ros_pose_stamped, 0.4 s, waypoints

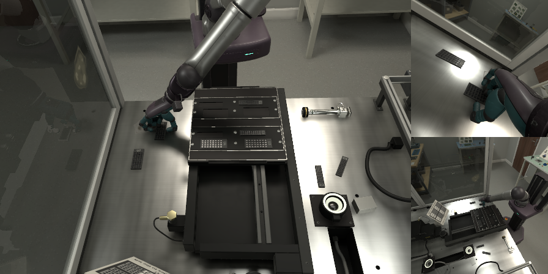R 416 -263 847, 17 -3 -99, -17 -99 0, 29, tips 16 17 107, 16 78 108, 7 44 74, -10 41 66, -22 39 60. Base. Camera 1159 -148 1706, -63 3 -78, 12 99 -6
pose: {position: {x: 0.4163, y: -0.2630, z: 0.8467}, orientation: {x: 0.993, y: -0.084, z: 0.086, w: 0.008}}
gripper: {position: 0.0291}
thumb: {thumb_x: 0.0162, thumb_y: 0.0166, thumb_z: 0.1067}
index: {index_x: 0.0159, index_y: 0.0777, index_z: 0.1076}
middle: {middle_x: 0.0066, middle_y: 0.0438, middle_z: 0.0738}
ring: {ring_x: -0.0102, ring_y: 0.0406, ring_z: 0.0657}
little: {little_x: -0.0216, little_y: 0.0387, little_z: 0.0598}
base: {forward: 0.0000, left: 0.0000, turn_left: 0.000}

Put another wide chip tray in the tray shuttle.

pose: {position: {x: 0.4162, y: -0.2625, z: 0.8466}, orientation: {x: 0.993, y: -0.084, z: 0.086, w: 0.009}}
gripper: {position: 0.0204}
thumb: {thumb_x: 0.0172, thumb_y: 0.0216, thumb_z: 0.1067}
index: {index_x: 0.0172, index_y: 0.0702, index_z: 0.1077}
middle: {middle_x: 0.0066, middle_y: 0.0438, middle_z: 0.0739}
ring: {ring_x: -0.0103, ring_y: 0.0403, ring_z: 0.0650}
little: {little_x: -0.0214, little_y: 0.0386, little_z: 0.0599}
base: {forward: 0.0000, left: 0.0001, turn_left: 0.000}
